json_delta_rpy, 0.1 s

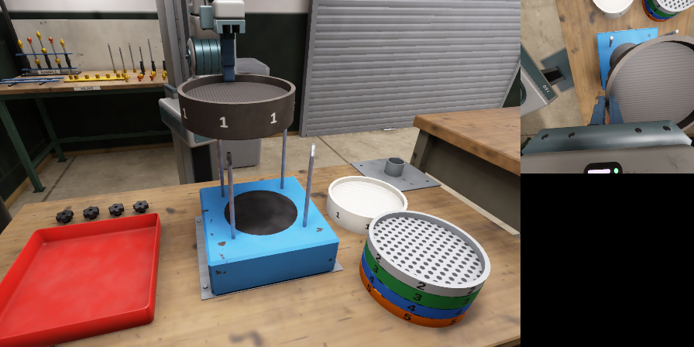R 439 -125 359, -1 0 -100, 94 -33 -1, 7. Base. Camera 942 -386 461, -72 48 -50, 55 83 1

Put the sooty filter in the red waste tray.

{"arm": {"position": {"x": -7.0, "y": -22.9, "z": -1.7}, "grip": 0.00}}
